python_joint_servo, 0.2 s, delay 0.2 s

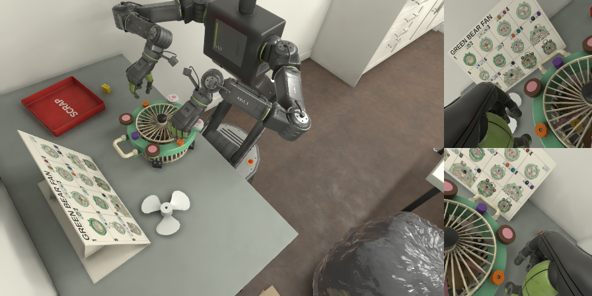R joints 86 32 -74 115 55 -102 81, 479 -88 178, -1 -1 -100, 99 -12 -1, 17, tips 15 24 124, 16 68 125, 6 43 74, -10 40 66, -21 39 59. L joints 81 45 -67 113 59 -87 55, 511 159 185, 0 0 -100, -99 12 0, 17, tips 15 -23 124, 16 -68 125, 7 -43 74, -10 -40 66, -22 -39 59. Torso joints 361. Base. Camera 955 625 962, -51 -34 -79, -67 74 12
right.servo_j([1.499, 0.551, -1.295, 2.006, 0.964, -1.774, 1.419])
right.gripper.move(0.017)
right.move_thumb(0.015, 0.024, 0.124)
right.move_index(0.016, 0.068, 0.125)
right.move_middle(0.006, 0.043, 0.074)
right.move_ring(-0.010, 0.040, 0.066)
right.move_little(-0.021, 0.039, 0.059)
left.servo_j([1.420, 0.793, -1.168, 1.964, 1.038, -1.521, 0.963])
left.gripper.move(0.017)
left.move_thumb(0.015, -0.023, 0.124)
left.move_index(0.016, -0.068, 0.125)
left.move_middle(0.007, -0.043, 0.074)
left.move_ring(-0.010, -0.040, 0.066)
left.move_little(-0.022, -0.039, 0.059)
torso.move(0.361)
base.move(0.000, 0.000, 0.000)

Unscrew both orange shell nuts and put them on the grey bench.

right.servo_j([1.483, 0.520, -1.314, 2.002, 0.931, -1.777, 1.453])
right.move_index(0.015, 0.070, 0.125)
right.move_middle(0.006, 0.044, 0.074)
right.move_little(-0.021, 0.039, 0.060)
left.servo_j([1.396, 0.777, -1.182, 1.976, 1.011, -1.508, 0.978])
left.move_thumb(0.015, -0.024, 0.124)
left.move_index(0.015, -0.070, 0.125)
left.move_middle(0.006, -0.043, 0.075)
left.move_little(-0.021, -0.039, 0.059)
